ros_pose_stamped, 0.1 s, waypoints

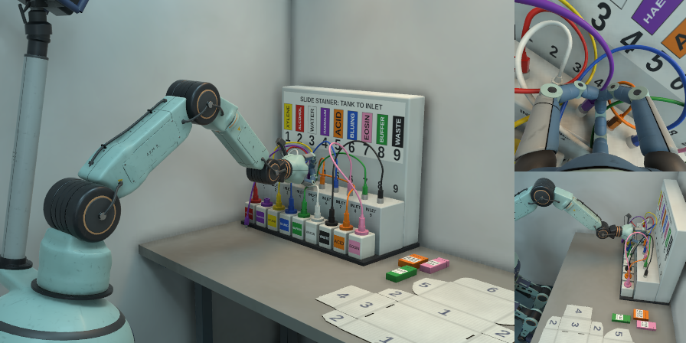R 792 155 205, 97 20 -14, 21 -98 3, 0, tips 0 -11 131, 2 1 133, -7 5 132. Base. Camera -595 -1218 610, 63 75 -21, 76 -65 0
pose: {position: {x: 0.7918, y: 0.1554, z: 0.2052}, orientation: {x: -0.749, y: -0.088, z: -0.654, w: 0.059}}
gripper: {position: 0.0000}
thumb: {thumb_x: 0.0000, thumb_y: -0.0107, thumb_z: 0.1313}
index: {index_x: 0.0018, index_y: 0.0005, index_z: 0.1326}
middle: {middle_x: -0.0073, middle_y: 0.0048, middle_z: 0.1317}
base: {forward: 0.0000, left: 0.0000, turn_left: 0.000}

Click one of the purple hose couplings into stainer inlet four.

pose: {position: {x: 0.7910, y: 0.1576, z: 0.1927}, orientation: {x: -0.798, y: -0.093, z: -0.593, w: 0.054}}
gripper: {position: 0.0161}
thumb: {thumb_x: 0.0000, thumb_y: 0.0068, thumb_z: 0.1180}
index: {index_x: -0.0225, index_y: -0.0135, index_z: 0.1042}
middle: {middle_x: 0.0136, middle_y: -0.0077, middle_z: 0.1089}
base: {forward: -0.0001, left: 0.0003, turn_left: 0.000}
